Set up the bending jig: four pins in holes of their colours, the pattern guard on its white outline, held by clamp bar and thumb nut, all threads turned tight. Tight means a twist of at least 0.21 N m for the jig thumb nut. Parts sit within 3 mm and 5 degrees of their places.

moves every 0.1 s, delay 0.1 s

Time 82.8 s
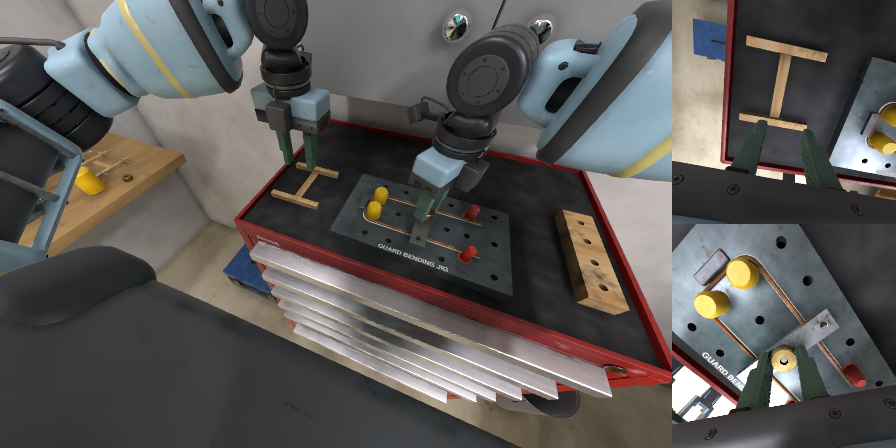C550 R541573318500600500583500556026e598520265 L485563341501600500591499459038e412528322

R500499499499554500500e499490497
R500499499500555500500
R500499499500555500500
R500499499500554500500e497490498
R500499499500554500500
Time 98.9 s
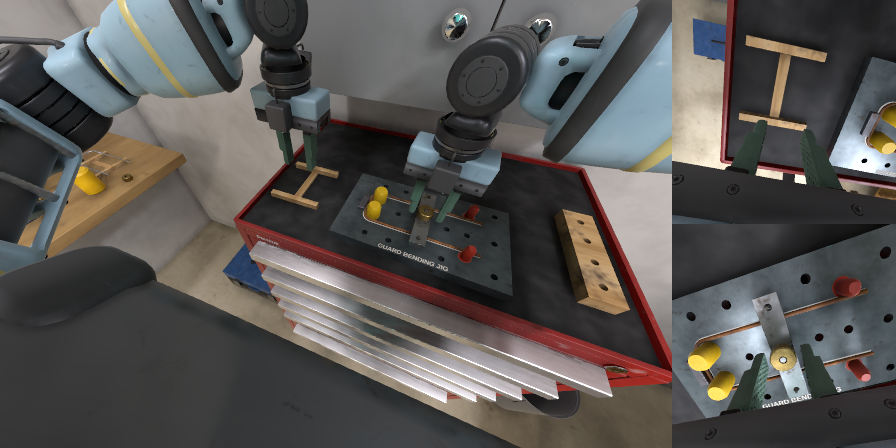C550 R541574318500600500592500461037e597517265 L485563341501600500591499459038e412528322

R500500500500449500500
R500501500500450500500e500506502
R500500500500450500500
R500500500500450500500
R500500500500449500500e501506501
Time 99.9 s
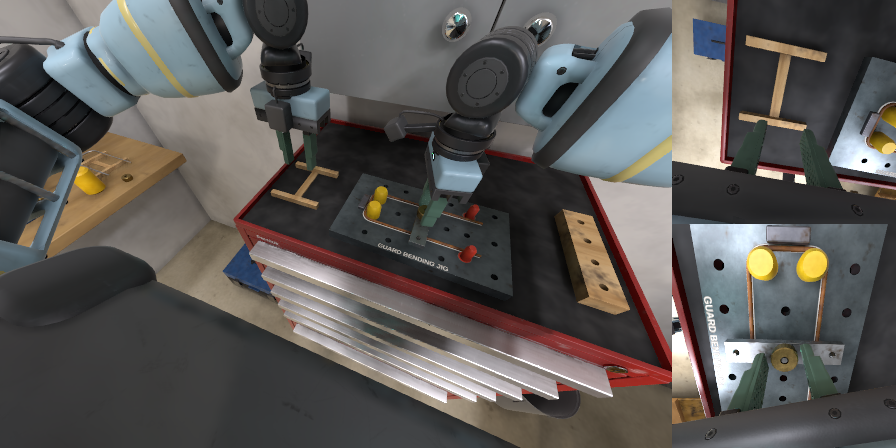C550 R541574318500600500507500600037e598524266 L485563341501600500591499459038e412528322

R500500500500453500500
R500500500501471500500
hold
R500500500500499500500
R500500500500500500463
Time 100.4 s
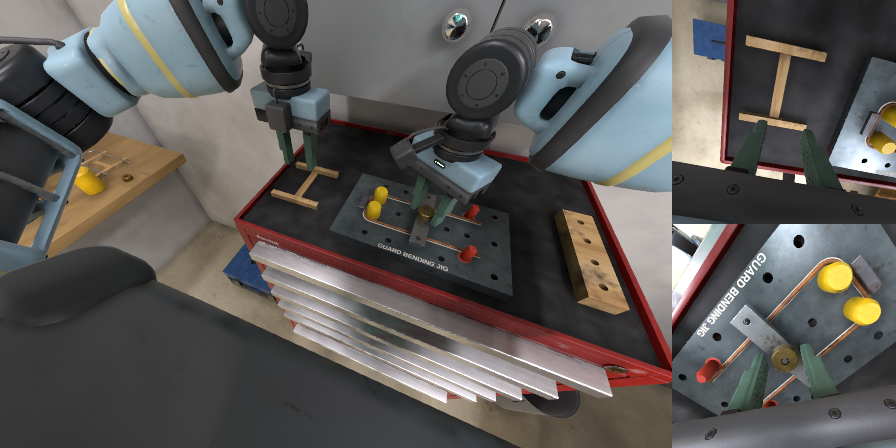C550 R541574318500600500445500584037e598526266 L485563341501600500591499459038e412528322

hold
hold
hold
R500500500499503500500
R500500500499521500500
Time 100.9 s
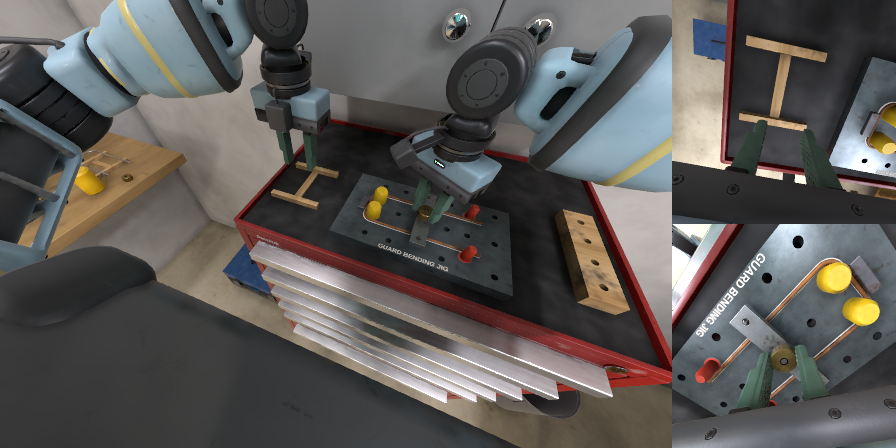C550 R541574318500600500445499584026e598526266 L485563341501600500591499459038e412528322

R500500500500541500500e500495499
R501500499500549500500
R501500499500550500500e500491499
R501500499500551500500
R500500499500551500500
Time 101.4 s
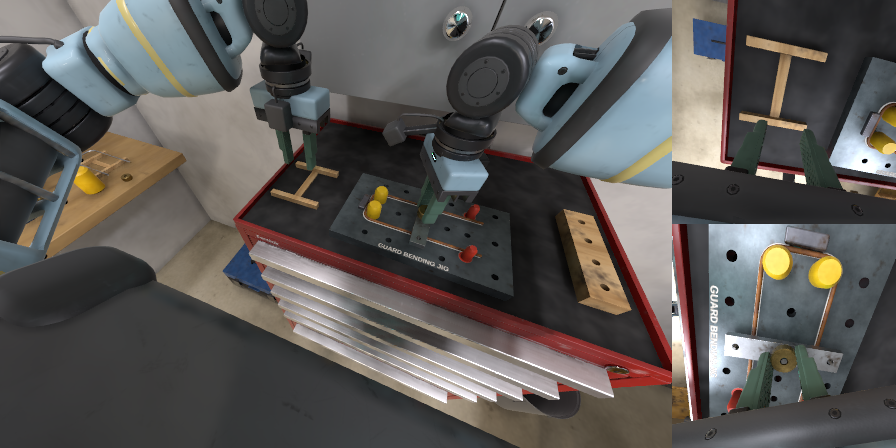C550 R541574318500600500510500599026e598523266 L485562341501600500591499459038e412528322

R500500499499551500500
R500500499499550500500e499492498
R500500499499550500500
R500499499499550500500
R500499499500551500500e499492498
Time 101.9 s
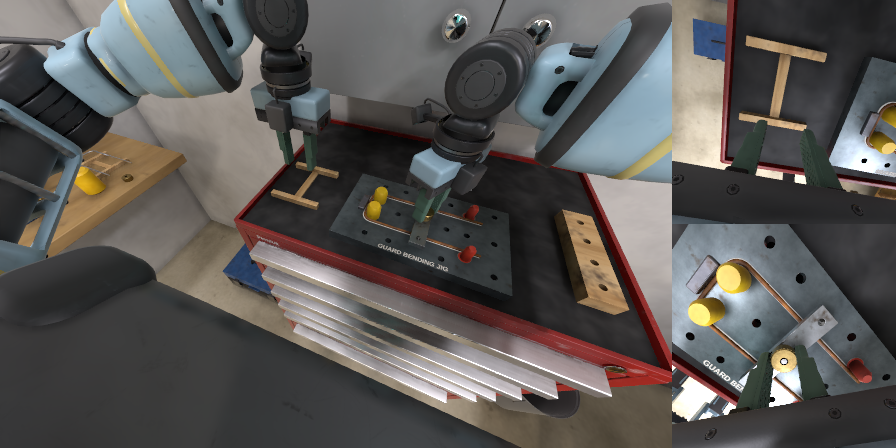C550 R541574318500600500587500549026e597520265 L485563342501600500591499459038e412528322

R500499499500551500500
R500499499500551500500
R500499499500550500500e498491498
R500499499500550500500
R500499499500551501500e497489498
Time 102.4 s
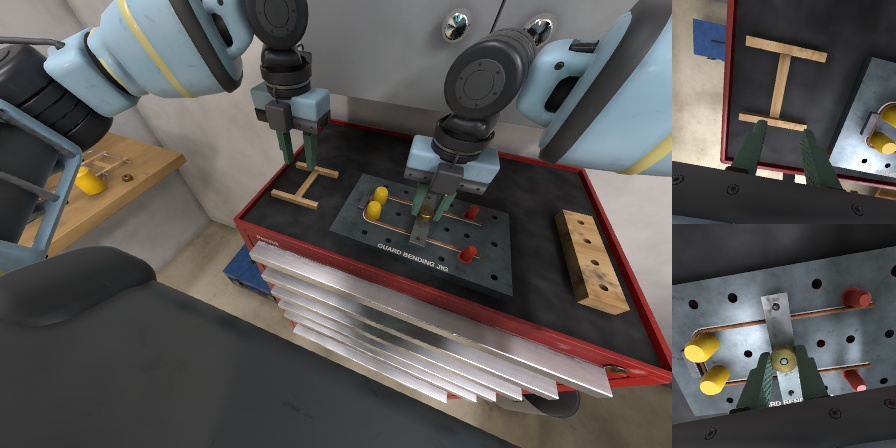C550 R541574318500600500590500457026e596516265 L485563341501600500591499459038e412528322

R500499499500551501500
R500499499500551500500
R500499499500551500500
R500499499500550500500e496489498
R500499500500550500500
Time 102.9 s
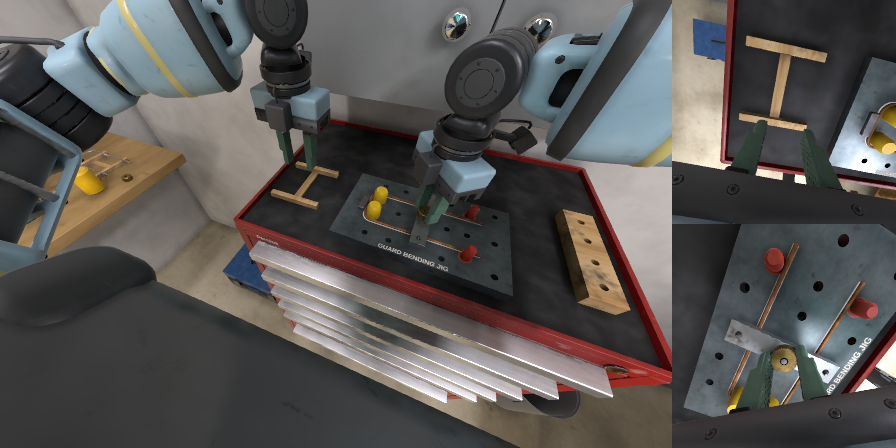C550 R541574318500600500517500401026e595512264 L485563341501600500591499459038e412528322

R500499500500547500500
R500499500500530500500
hold
hold
R500499500500500500500
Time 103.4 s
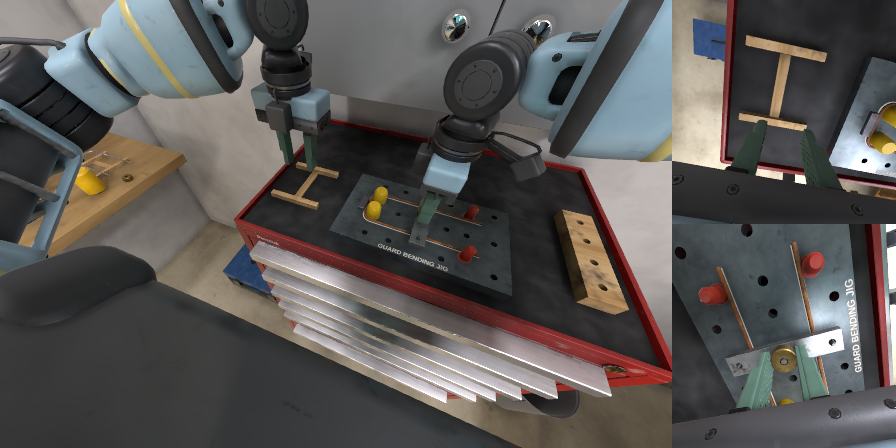C550 R541574318500600500455500411026e594509263 L485563342501600500591499459038e412528322

hold
R500499500500500500511
hold
hold
hold
R500500500500496500500e499497499
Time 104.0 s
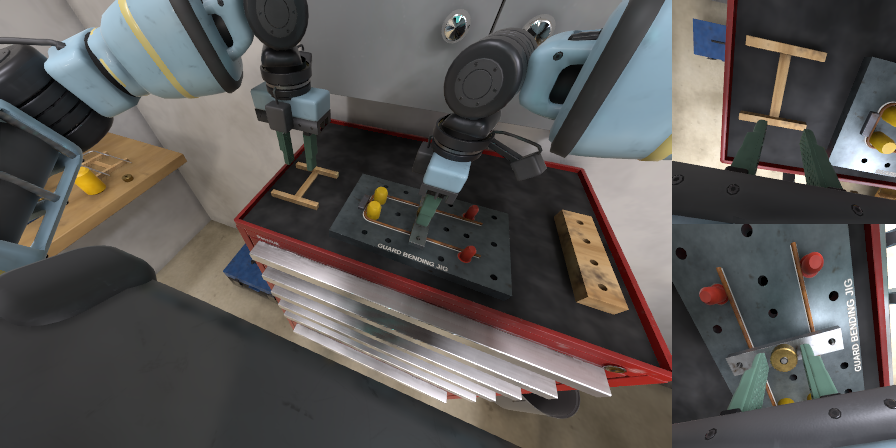C550 R541574318500600500455500411037e594509263 L485563342501600500591499459038e412528322

R500500500500479500500e501502500
R499500500500460500500
R500500500500451500500e504510502
R501500500500450500500
R500500499500450500500
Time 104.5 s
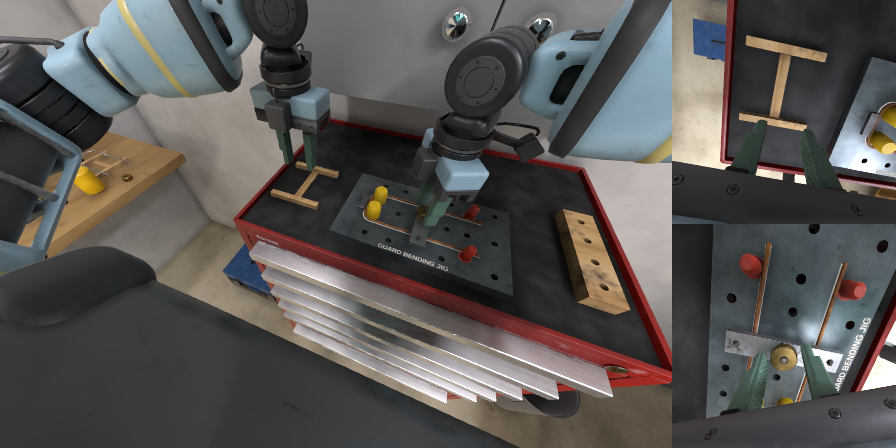C550 R541574318500600500513500401037e595511263 L485562341501600500591499459038e412528322

R500500499500450500500e502507502
R500500500500449500500
R500501500500449500500
R500501500500449500500e501509503
R500500500500450500500
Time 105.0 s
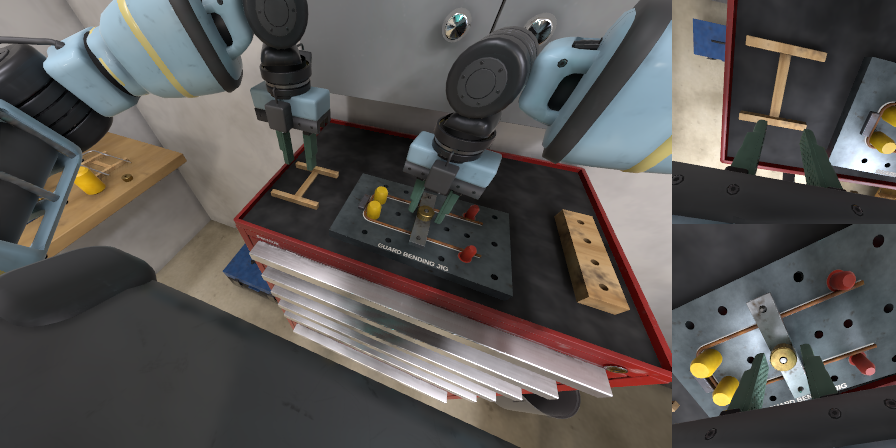C550 R541574318500600500588500453037e597516264 L485563341501600500591499459038e412528322

R500500501500450500500e500506502
R500501500500450499500
R500500500500450500500
R500499500500449500500e501505501
R500500500500449500500
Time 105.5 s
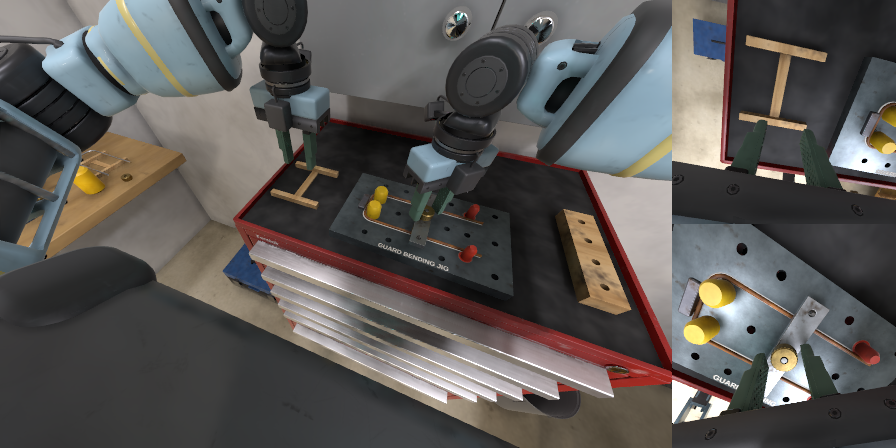C550 R541573318500600500590500544037e597520265 L485562341501600500591499459038e412528322

R500500500500449500500
R500501500500450500500e501506501
R500500500500450500500
R500500500500450500500
R500500500500449500500e500504501
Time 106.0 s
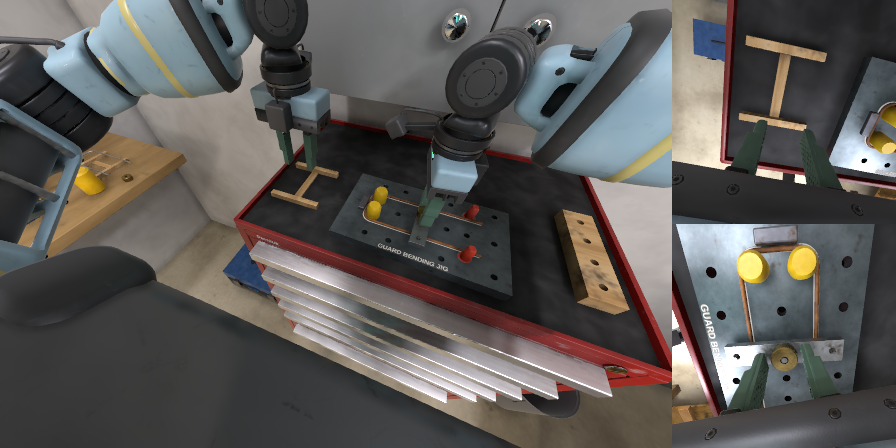C550 R541574318500600500516500599037e598523266 L485563342501600500591499459038e412528322

R500500500500449500500
R500500500500453500500
R500501500500471500500
R500500500
R500500500500498500500
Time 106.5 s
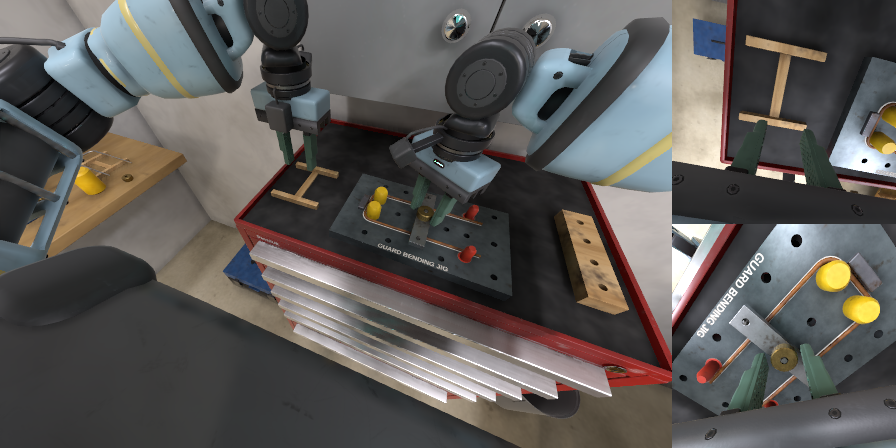C550 R541574318500600500446500584037e598527267 L485563342501600500591499459038e412528322

R500500500500500500463
hold
hold
hold
R500500499500503500500
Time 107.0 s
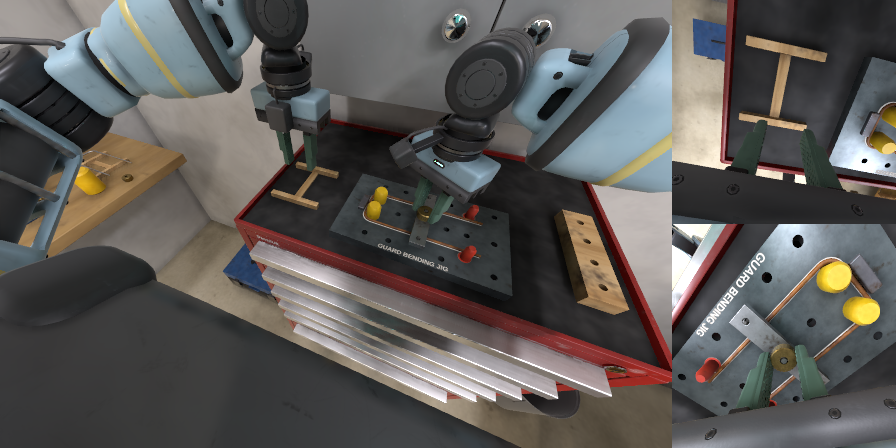C550 R541574318500600500445500584026e598527267 L485563342501600500591499459038e412528322

R500500499500521500500e501494498
R500500499500541500500
R500500499500550500500
R500500499500552500500e500494499
R500500499500551500500
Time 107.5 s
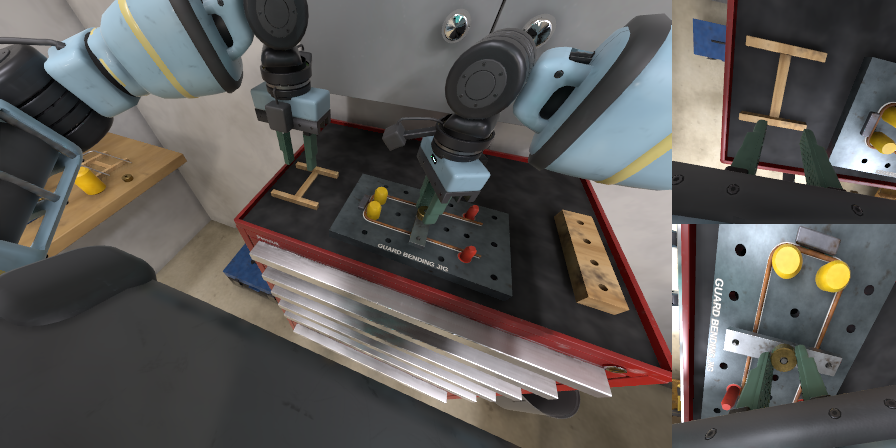C550 R541574318500600500502500600026e598525266 L485563342501600500591499459038e412528322

R500500499500551500500
R500500499500552500500e499492498
R500499499500552500500
R500499500500551500500
R500499500500552500500e498492499
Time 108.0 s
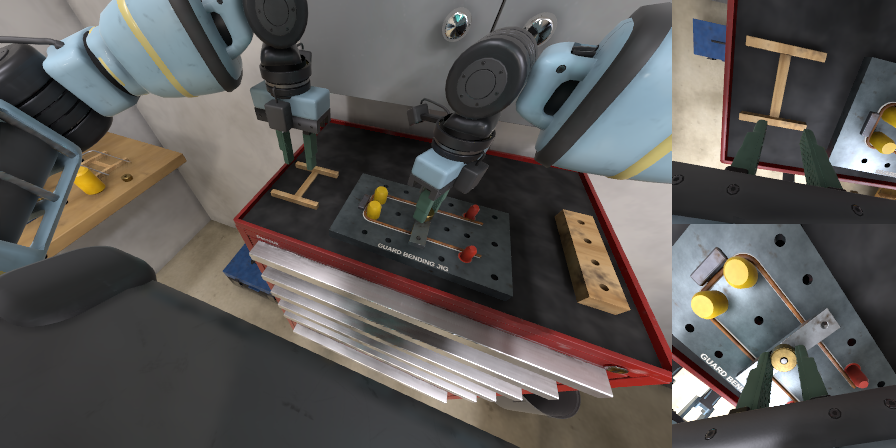C550 R541574318500600500583500556026e598521265 L485562341501600500591499459038e412528322

R500499500500551500500
R500499500500551500500
R500499500500551500500e497491499
R500499500500551500500
R500499500500551500500
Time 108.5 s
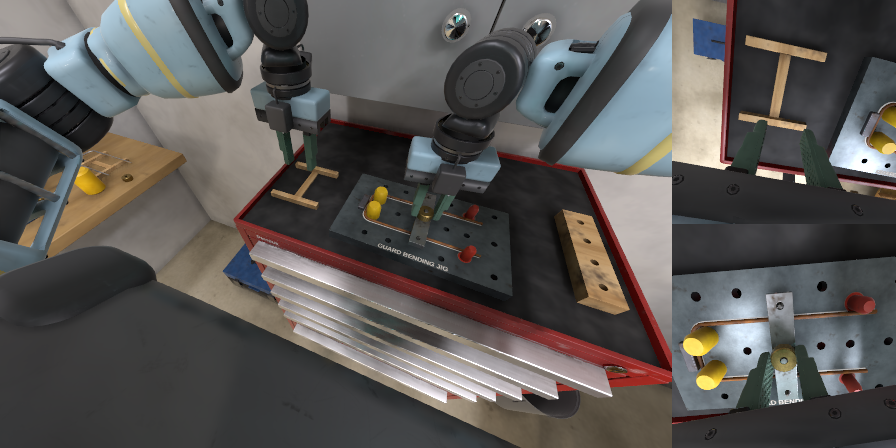C550 R540574318500600500593500464026e597517265 L485563341501600500591499459038e412528322

R500499500500551500500e497490498
R500499500500551500500
R500499500500548500500
R500499500500530500500
R500499500500512500500
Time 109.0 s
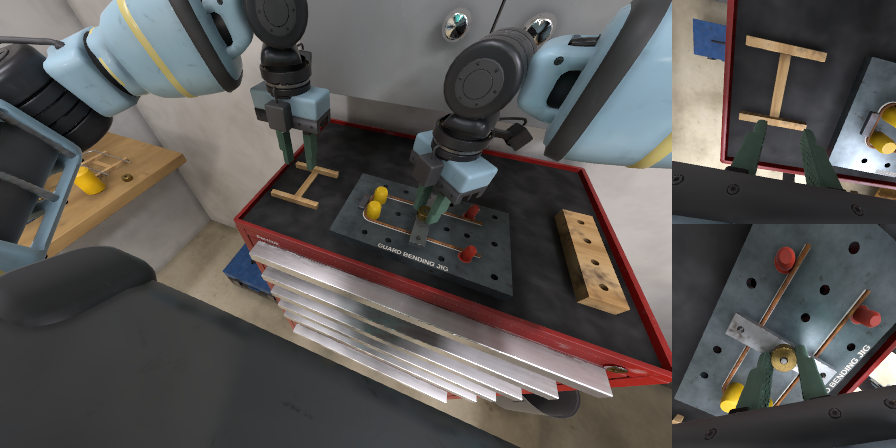C550 R541574318500600500531500405027e596513264 L485563341501600500591499459038e412528322

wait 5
R501498499
hold
hold
hold
R501498499500501500533
hold
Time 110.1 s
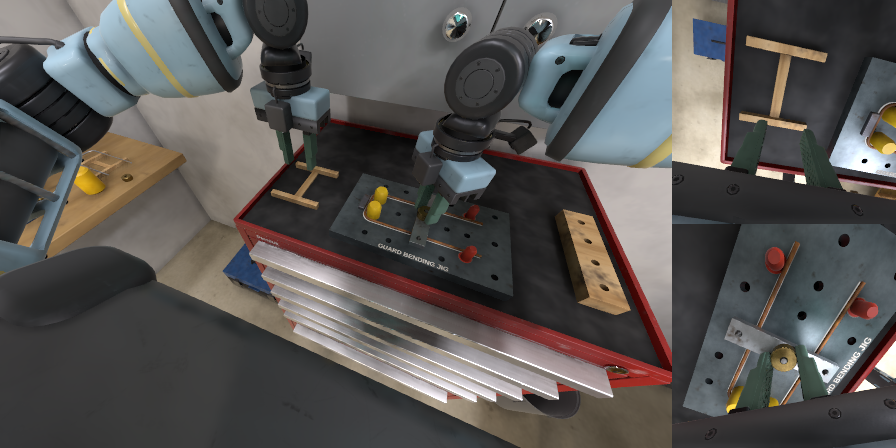C550 R541574318500600500527500404027e596513264 L485563341501600500591499459038e412528322

hold
R500500500
hold
hold
R499496500
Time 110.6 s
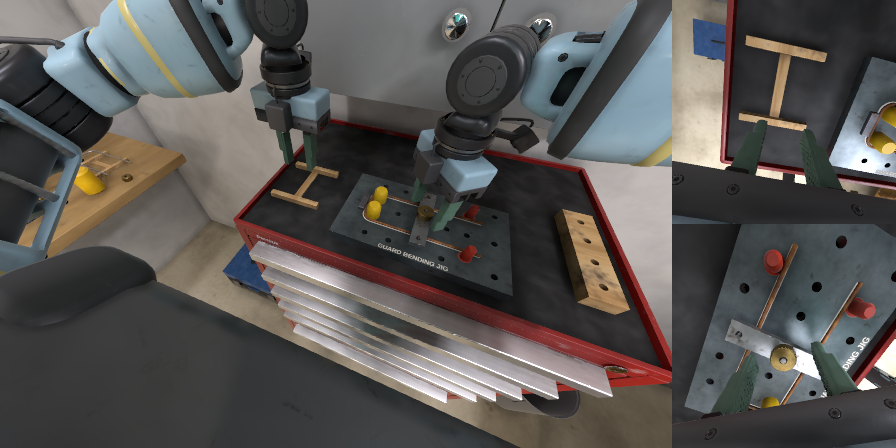C550 R541573318500600500526500403060e596513264 L485563341501600500591499459038e412528322

R500489500e498492498
R502477498e499487495
R504465494e502482490
R509462485
R517467475
